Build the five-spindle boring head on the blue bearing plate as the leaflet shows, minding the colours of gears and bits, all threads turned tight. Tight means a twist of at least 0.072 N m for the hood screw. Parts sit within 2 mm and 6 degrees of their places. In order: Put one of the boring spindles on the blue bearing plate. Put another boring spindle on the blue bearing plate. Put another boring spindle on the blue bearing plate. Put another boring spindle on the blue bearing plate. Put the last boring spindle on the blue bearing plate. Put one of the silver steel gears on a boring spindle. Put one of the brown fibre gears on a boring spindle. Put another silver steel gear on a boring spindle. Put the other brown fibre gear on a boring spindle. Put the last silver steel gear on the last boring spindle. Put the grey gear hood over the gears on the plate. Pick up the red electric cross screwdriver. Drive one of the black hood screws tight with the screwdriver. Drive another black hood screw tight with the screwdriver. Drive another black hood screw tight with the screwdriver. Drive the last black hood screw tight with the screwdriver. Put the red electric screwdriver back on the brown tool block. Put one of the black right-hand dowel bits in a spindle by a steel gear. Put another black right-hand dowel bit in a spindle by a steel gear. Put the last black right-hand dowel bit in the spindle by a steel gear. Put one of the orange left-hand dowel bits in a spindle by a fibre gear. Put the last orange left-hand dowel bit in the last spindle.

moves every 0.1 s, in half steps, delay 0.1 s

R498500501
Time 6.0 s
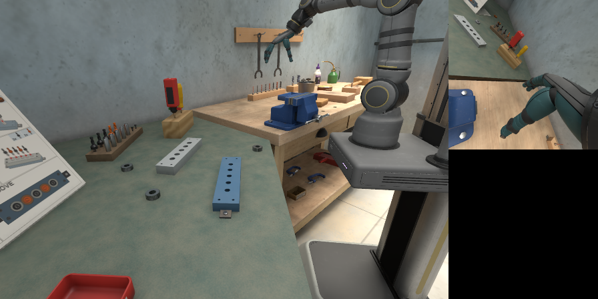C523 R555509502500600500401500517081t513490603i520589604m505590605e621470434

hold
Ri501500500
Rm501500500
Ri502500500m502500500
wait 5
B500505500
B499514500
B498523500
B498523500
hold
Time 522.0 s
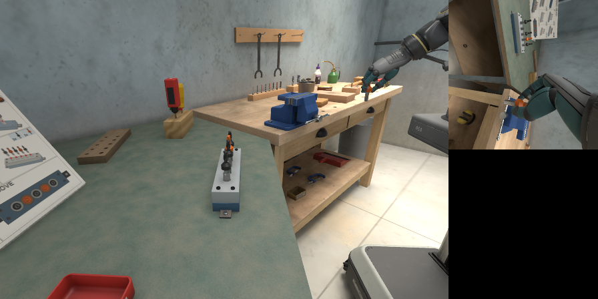C523 R600528414493582557401500488009t514523605i513551606m505538553e691451425

hold
R499498503 B501501500
B506504500
B514509500
B524514500
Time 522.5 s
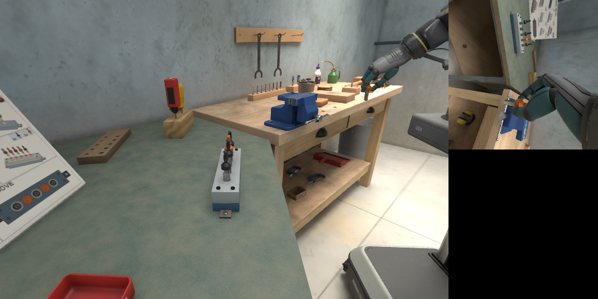C523 R599528414493582557401500488009t514523605i513551606m505538553e690451424

B532519500
B539523500
B545528500
B551531500
B556534500
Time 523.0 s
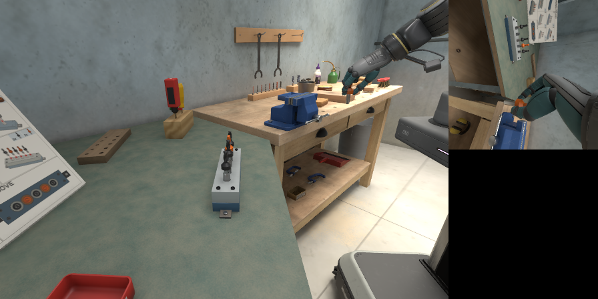C523 R579528405493582557401500488009t514523605i513551606m505538553e672451416

B560536500
B563538500
B564539500
B564539500
B563539500
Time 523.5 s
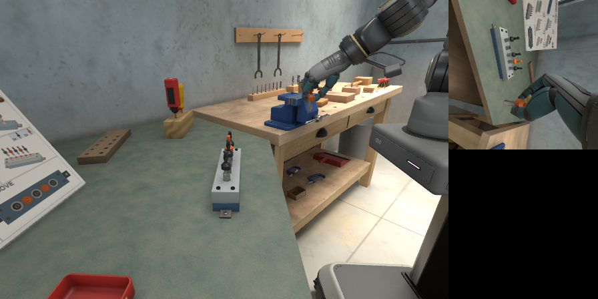C523 R547528389493582557401500488009t514523605i513551606m505538553e641451401

B562537500
B558535500
B554532500
B548529500
B542525500
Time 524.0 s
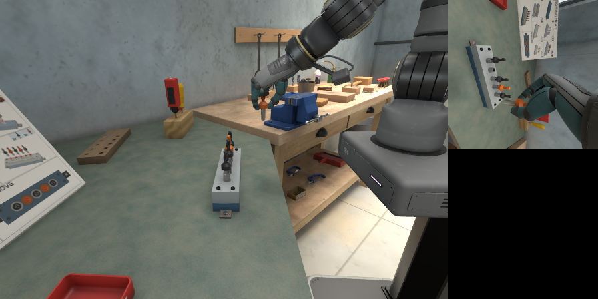C523 R516528374493582557401500488009t514523605i513551606m505538553e609451385

B534521500
B527517500
B518512500
B510506500
hold
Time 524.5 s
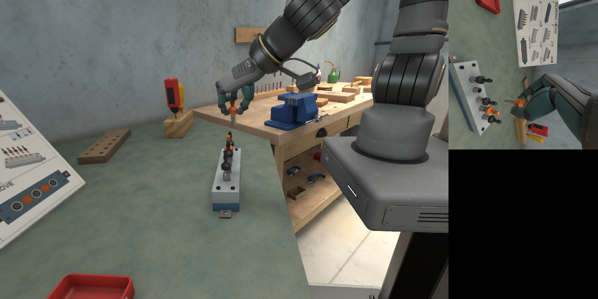C523 R501528366493582557401500488009t514523605i513551606m505538553e592451377

hold
hold
hold
hold
hold
R496508502500496500500
